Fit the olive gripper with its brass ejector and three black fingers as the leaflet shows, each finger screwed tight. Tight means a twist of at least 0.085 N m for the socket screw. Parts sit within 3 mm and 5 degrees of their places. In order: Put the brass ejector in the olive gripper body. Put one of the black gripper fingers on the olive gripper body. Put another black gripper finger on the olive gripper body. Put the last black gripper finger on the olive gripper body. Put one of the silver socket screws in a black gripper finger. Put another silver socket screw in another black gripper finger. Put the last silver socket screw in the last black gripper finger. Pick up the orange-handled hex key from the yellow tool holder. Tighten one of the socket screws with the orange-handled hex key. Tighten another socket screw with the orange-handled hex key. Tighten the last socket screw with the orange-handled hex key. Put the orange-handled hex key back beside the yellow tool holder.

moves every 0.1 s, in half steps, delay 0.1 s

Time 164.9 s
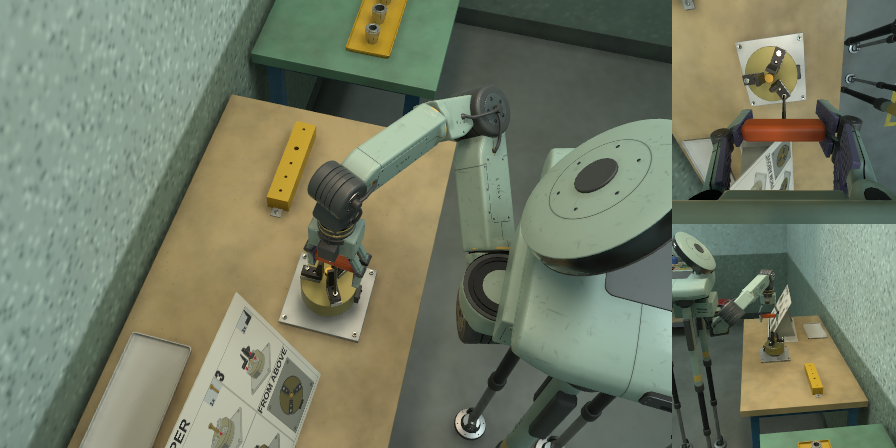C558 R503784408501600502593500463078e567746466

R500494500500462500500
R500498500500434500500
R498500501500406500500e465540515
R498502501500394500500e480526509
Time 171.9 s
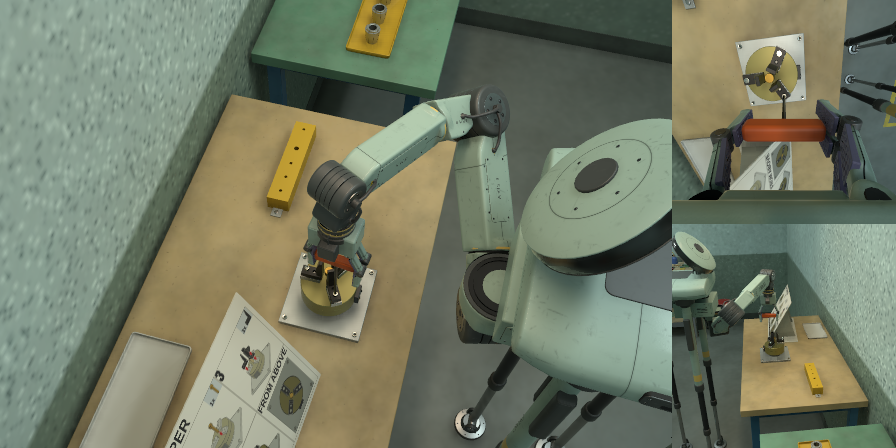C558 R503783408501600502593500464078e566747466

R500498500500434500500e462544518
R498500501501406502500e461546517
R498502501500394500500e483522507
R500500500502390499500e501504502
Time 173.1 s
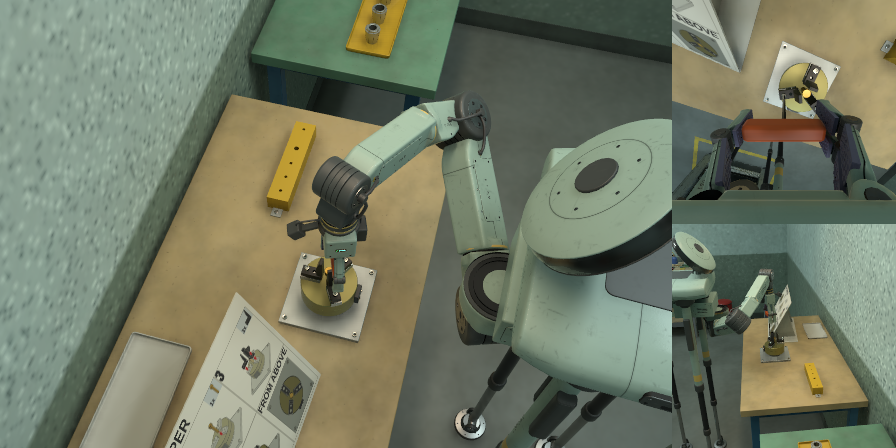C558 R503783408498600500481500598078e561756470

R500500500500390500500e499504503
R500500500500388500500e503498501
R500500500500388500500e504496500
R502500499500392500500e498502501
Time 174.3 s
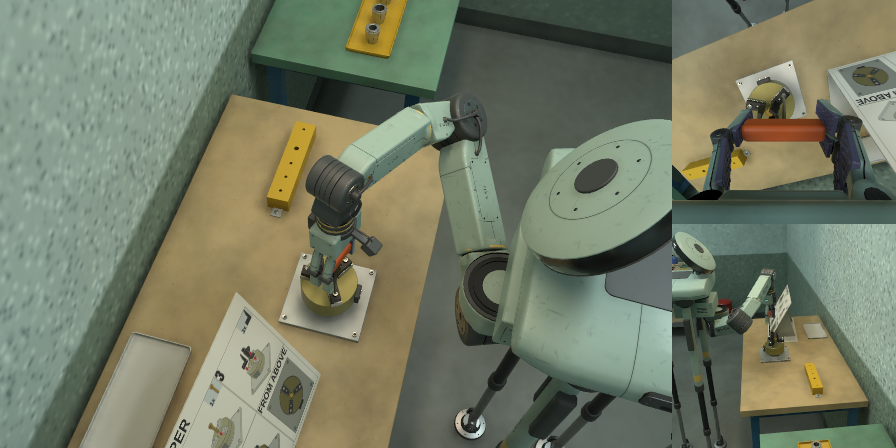C558 R503783408502600499453500412078e559756470

R501500502500418500500e498502501
R500500500500444500500e504494498
R500502500500472500500
R500504500e506496499
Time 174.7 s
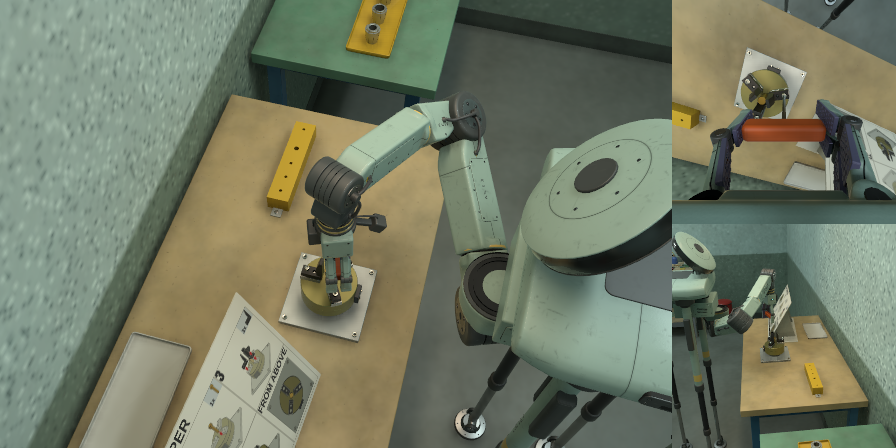C558 R503783408503600500513500401078e559755470

R500506500
R500508500500500500500
hold
hold
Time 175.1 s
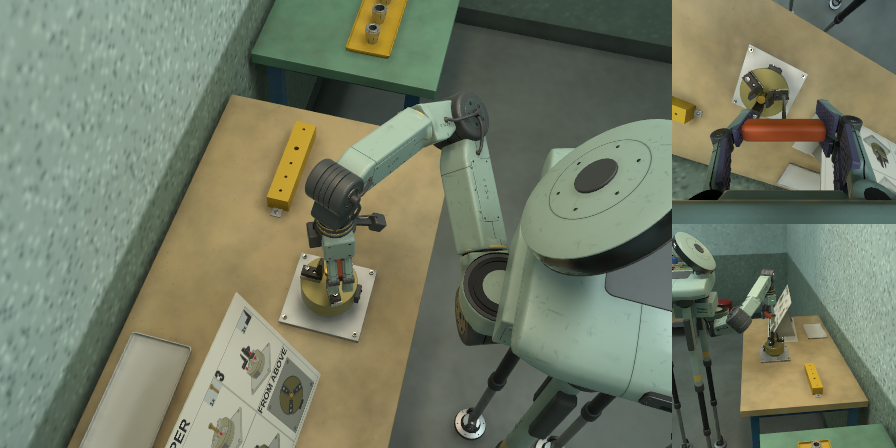C558 R503784408502600500517500401078e559755470

R500500500
hold
R500500500500506500500
R500500500500544500500
R500500500500586500500e548446480
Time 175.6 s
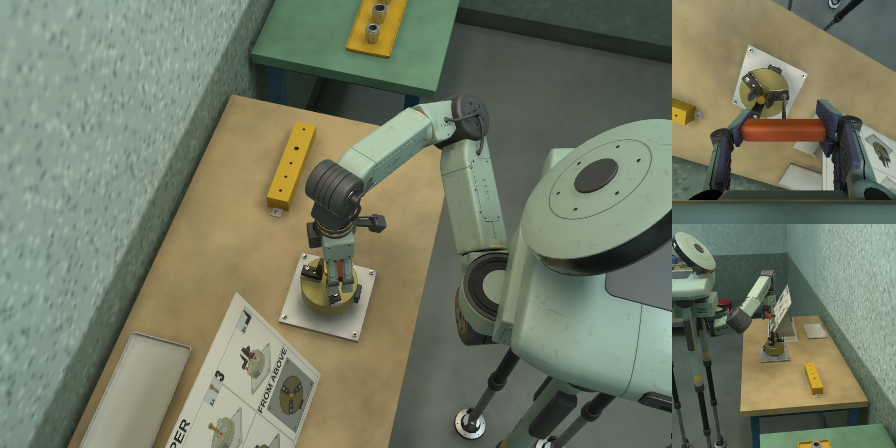C558 R503784408502600500511500401078e560755470

R500500500500606500500e545454482
R500500500500610500500e524476489
R499500498502610499500e508496498
R500500500500612500500e501506502
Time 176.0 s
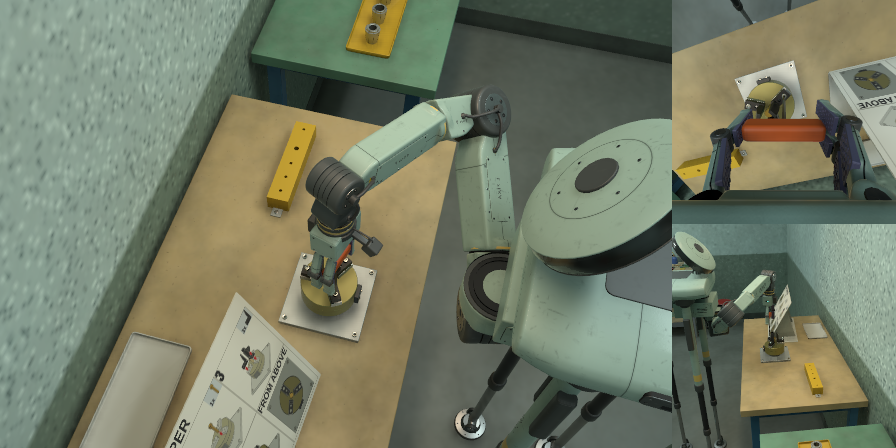C558 R503785408502600498438500421078e567747467

R500500500501610502500e500510504
R500500500500610500500e507498501
R500500500500608500500e508496498
R500500500501608502500e505502502
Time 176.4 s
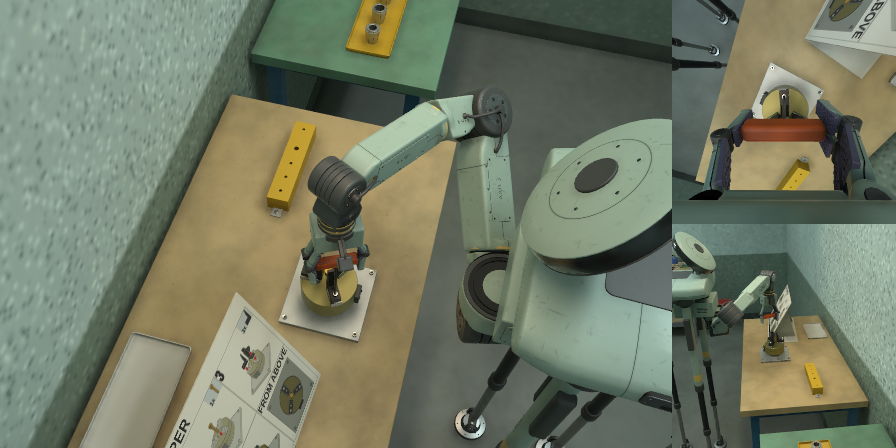C558 R503785408501600497400500492078e568748467

R500500500500608500500e499506503
R498500501500610500500e499504503
R498500501500610500500e498504501
R500500500501610502500e502498499
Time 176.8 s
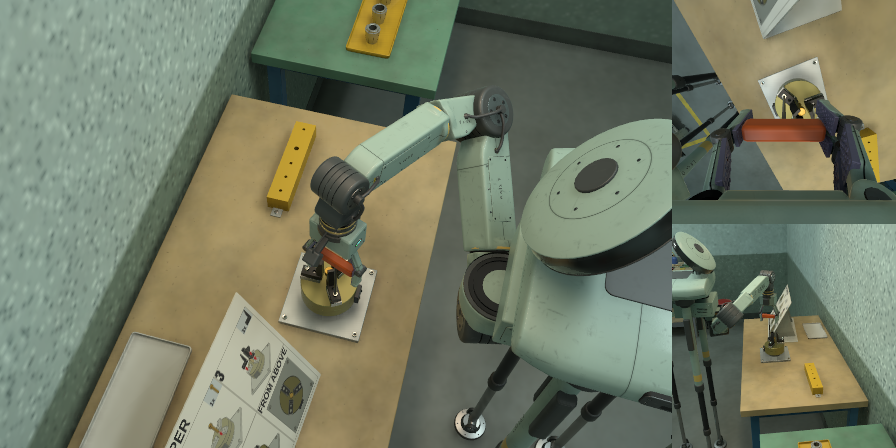C558 R503785408499600498426500567078e569748467

R500500500501610502500e505492497
R500500500500610500500e501494497
R498500501500608500500e495500498
R498500501500608500500e493502499
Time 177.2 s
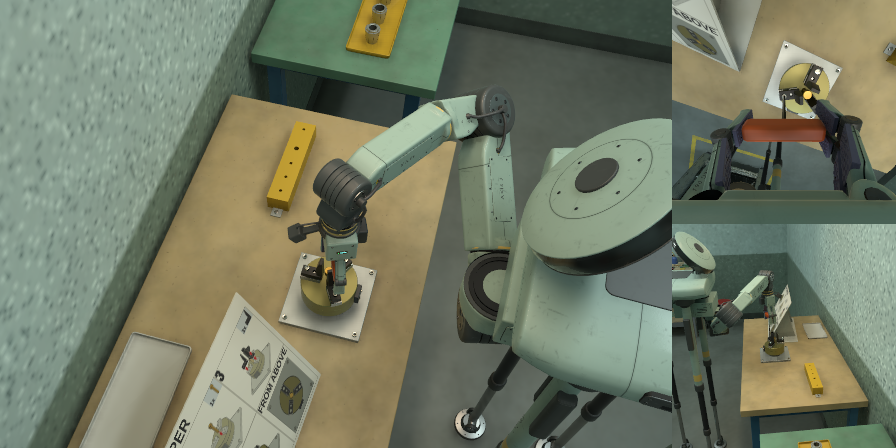C558 R503785408498600500499500600078e569747467

R500500500500608500500e493502499
R500500500500612500500e493500499
R500500500500612500500e498494496
R500500500500608500500e496494497
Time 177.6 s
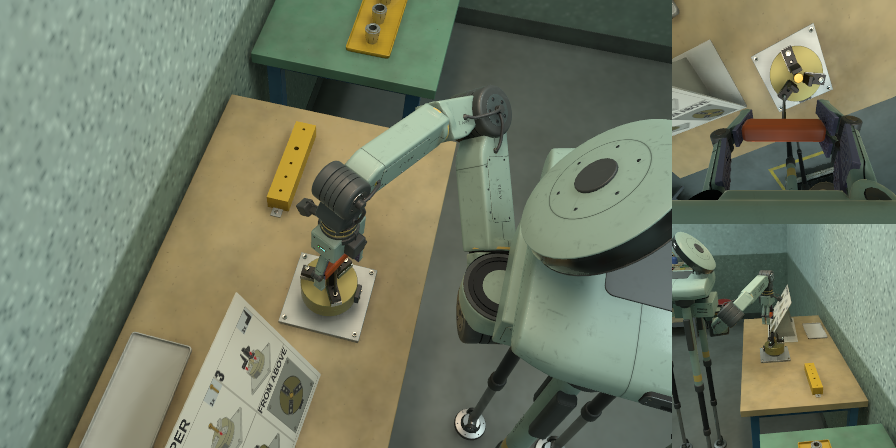C558 R503785408499600502578500562078e568747466

R500500500500610500500e493500499
R500500500500608500500e491504500
R500500500500610500500e496498497
R500500500500604500500e504490495
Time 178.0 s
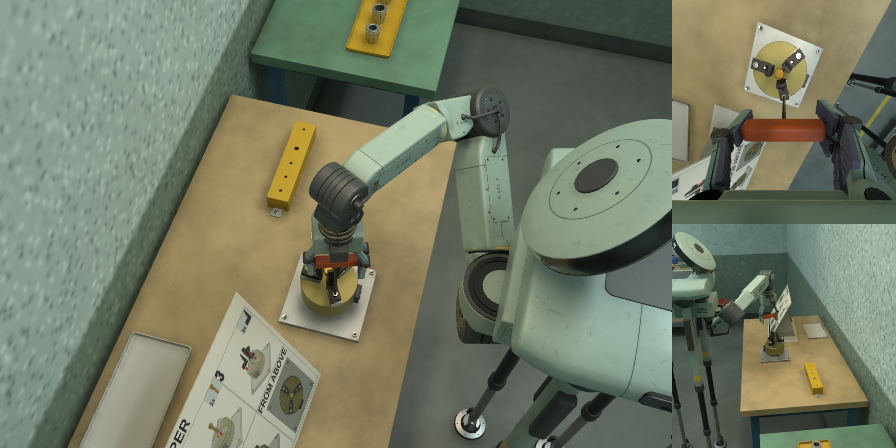C558 R503785408500600502599500485078e567747466

R500500500500564500500
R500500500500522500500
hold
hold
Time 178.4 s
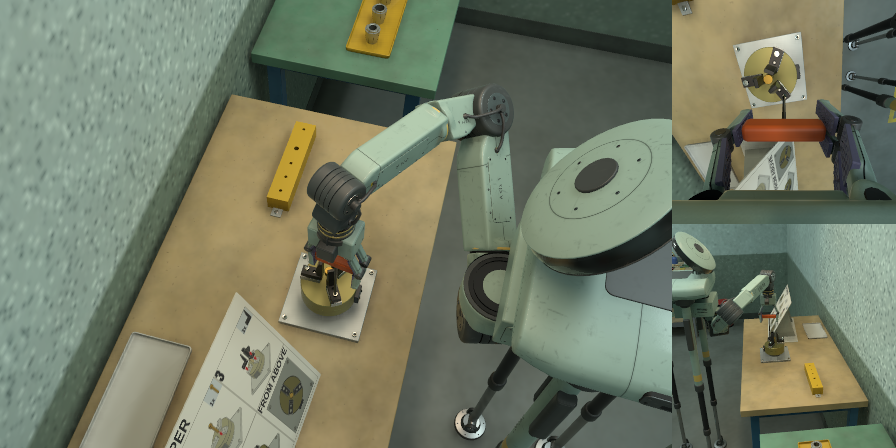C558 R503785408501600502590500457078e568745465

R500494500500492500500e493508504
R500488500500482500500e487512505
R500488500500472500500e483516507
R500494500500460500500e479524512
R500498500500432500500
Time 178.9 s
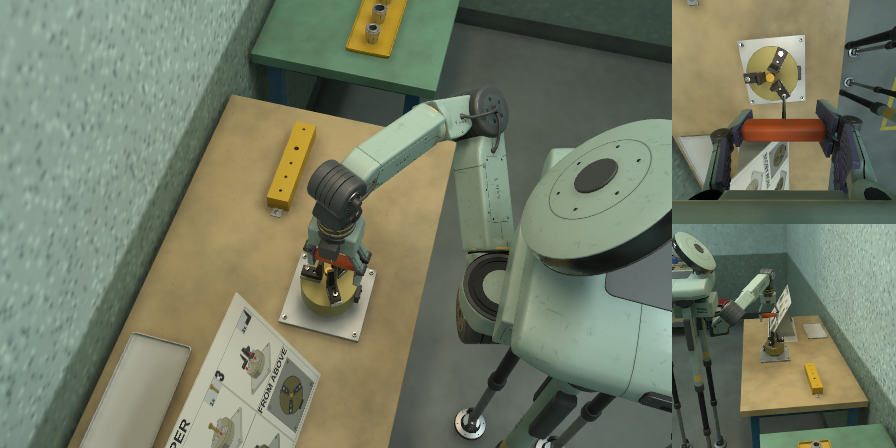C558 R503783408501600502595500469078e566747466

R500500500500406500500e464544517
R500502500500394500500e482524510
R500500500501390502500e491514505
R500500500501392502500e496508502
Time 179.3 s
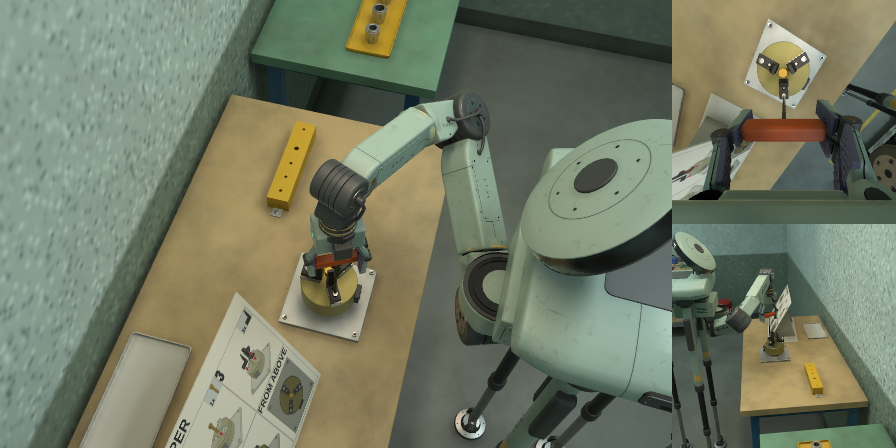C558 R503783408499600502592500540078e560755470

R500500500500390500500e503502501
R500500500500392500500e509496500
R499500498500390500500e509496500
R500500500500392500500e500504500
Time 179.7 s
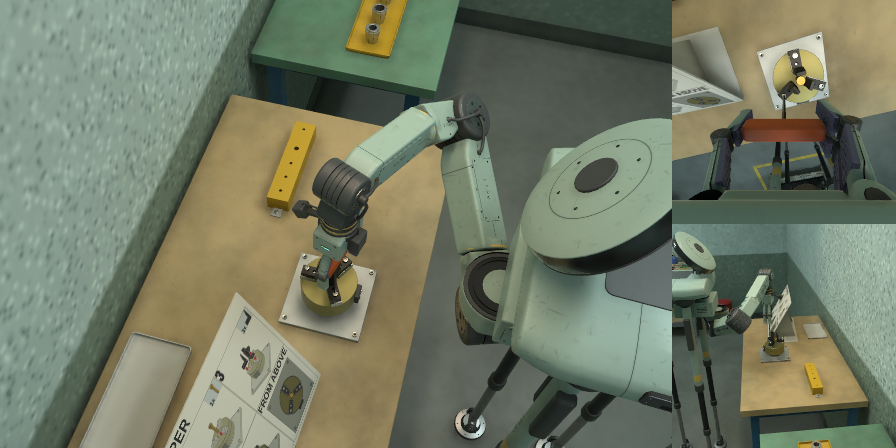C558 R503783408497600501542500591078e560756470

R500500500500390500500e497510504
R500500500500390500500e501504502
R500500500500388500500e504498500
R500500500500390500500e506496499
